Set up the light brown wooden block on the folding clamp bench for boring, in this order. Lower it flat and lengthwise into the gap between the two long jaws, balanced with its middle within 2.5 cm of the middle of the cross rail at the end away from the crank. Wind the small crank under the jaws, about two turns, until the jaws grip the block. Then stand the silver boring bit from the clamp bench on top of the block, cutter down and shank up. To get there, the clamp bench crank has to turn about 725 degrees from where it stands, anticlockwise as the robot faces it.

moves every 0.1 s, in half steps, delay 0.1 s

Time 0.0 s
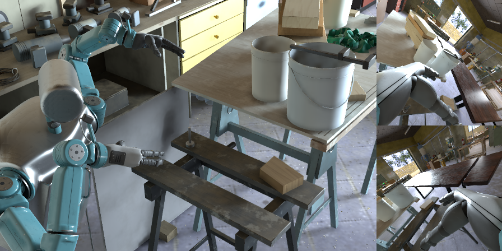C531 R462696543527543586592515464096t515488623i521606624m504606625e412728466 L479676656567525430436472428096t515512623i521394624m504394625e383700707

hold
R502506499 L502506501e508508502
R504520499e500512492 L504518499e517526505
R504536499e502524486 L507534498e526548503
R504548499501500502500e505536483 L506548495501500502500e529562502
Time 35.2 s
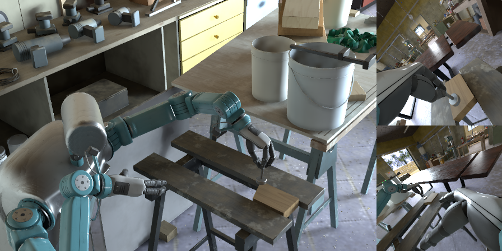C531 R462721543527543586592515463096t515488623i521606624m504606625e419748459 L552744586513599492415516551000t515459624i521450625m504444626e488729661

L534508462e509494455
L521520479
L510524493
L502522499
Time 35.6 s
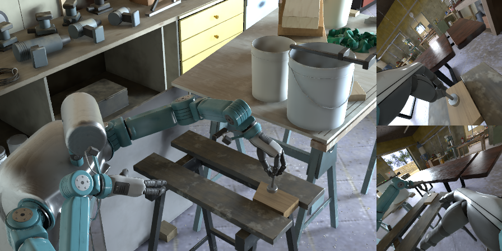C531 R462721543527543586592515463096t515488623i521606624m504606625e419748459 L558747578513599492414516549000t515459624i521450625m504444626e491728650

L499514502
hold
hold
hold
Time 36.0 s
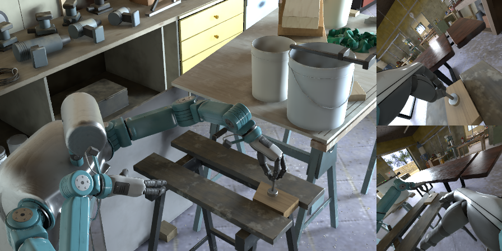C531 R462721543527543586592515463096t515488623i521606624m504606625e419748459 L558749578514599492414516549000t515459624i521450625m504444626e491730651

L500500500
L500506500
L500510500
L500510500
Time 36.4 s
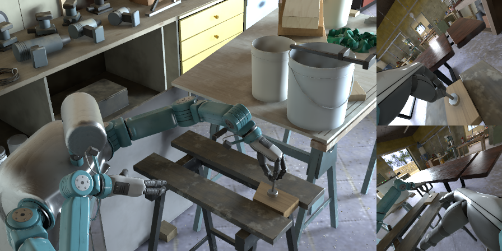C531 R462721543527543586592515463096t515488623i521606624m504606625e419748459 L558750578514599492414516549000t515459624i521450625m504444626e491730651

L500508500
L500508500
L499508502
L500508500
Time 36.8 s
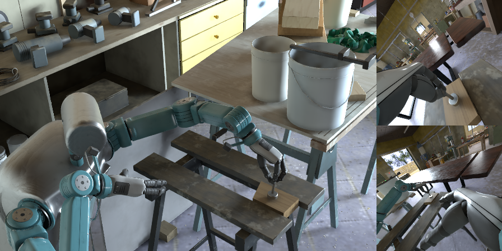C531 R462721543527543586592515463096t515488623i521606624m504606625e419748459 L559752578514599492414516549000t515459624i521450625m504444626e491731651

L500508500
L500508500
L500500500
L502498501
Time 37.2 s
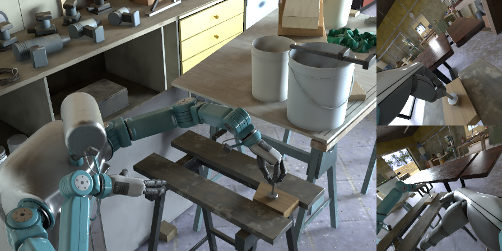C531 R462721543527543586592515463096t515488623i521606624m504606625e419748459 L558753578514599492415516549000t516458624i521451624m504444626e491732652

hold
hold
hold
hold
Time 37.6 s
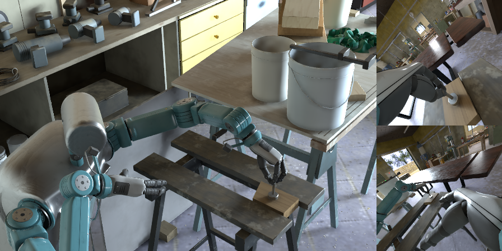C531 R462721543527543586592515463096t515488623i521606624m504606625e419748459 L559753578514599492414516549000t516458624i521451624m504444626e491731651

hold
L500500500t500495498i500501499m500503498
Lt499505500i500492501m500496500
Lt499514501i501483502m500490500
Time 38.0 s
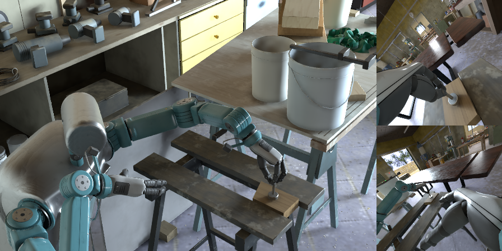C531 R462721543527543586592515463096t515488623i521606624m504606625e419748459 L559753578514599492414516549000t516458624i521450624m504444626e491731651

Lt499516501i500482502m500490500
Li500485500m501492499
Lt500505500i499490499m501495499
Li500496499m501498500
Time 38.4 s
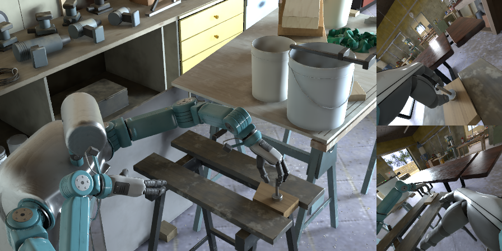C531 R462721543527543586592515463096t515488623i521606624m504606625e419748459 L559753578514599492414516549026t515473625i521432625m504433625e491731651

Lt500501500i500501500
L500494500t500506500i500498500m500496500
L500484500t500512500i500492501m500490500
L498464499i500491500
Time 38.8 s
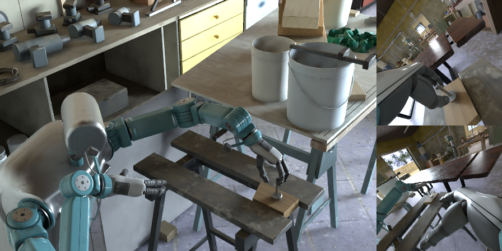C531 R462721543527543586592515463096t515488623i521606624m504606625e419748459 L559752578514599492414516549033t515476625i521429625m504429625e491731651

L498446499
L488434505
L474428511i500499500
L455428518
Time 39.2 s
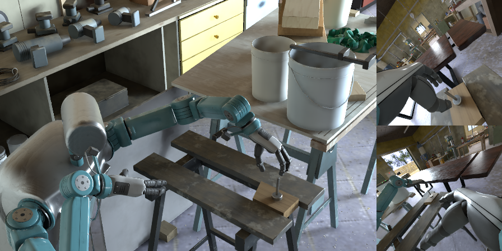C531 R462721543527543586592515463096t515488623i521606624m504606625e419748459 L557741579514599492414516549049t515485625i521421625m504421625e491727649

L439432524e483466530
L436442525e482468532
L445452524e484476527
L460466515e489482516
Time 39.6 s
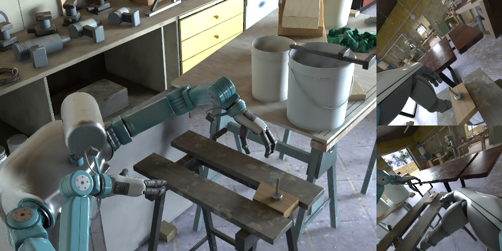C531 R462721543527543586592515463096t515488623i521606624m504606625e419748459 L545727584514599492414516549050t515486625i521421625m504421625e487720655

L474478509
L486488504
L495496503
hold
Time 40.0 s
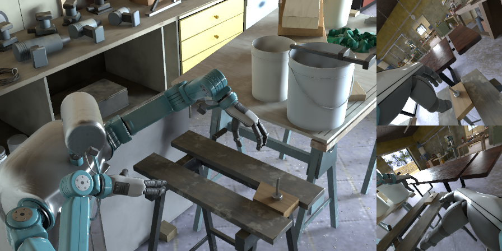C531 R462721543527543586592515463096t515488623i521606624m504606625e419748459 L540723586514599492414516549050t515486625i521421625m504421625e486718657

hold
hold
hold
hold
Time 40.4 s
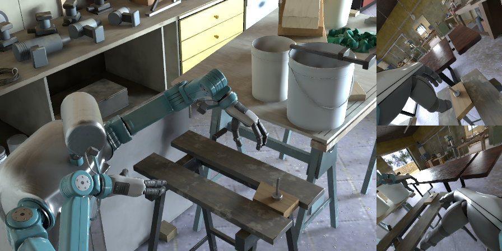C531 R462721543527543586592515463096t515488623i521606624m504606625e419748459 L540723586514599492414516549050t515486625i521421625m504421625e486718658

hold
hold
hold
hold
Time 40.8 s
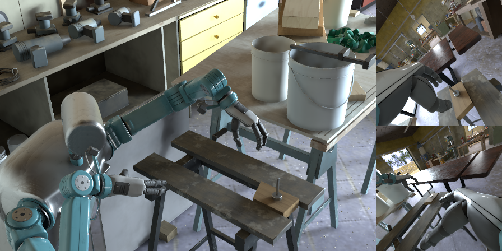C531 R462721543527543586592515463096t515488623i521606624m504606625e419748459 L540723586514599492414516549050t515486625i521421625m504421625e486718658

done
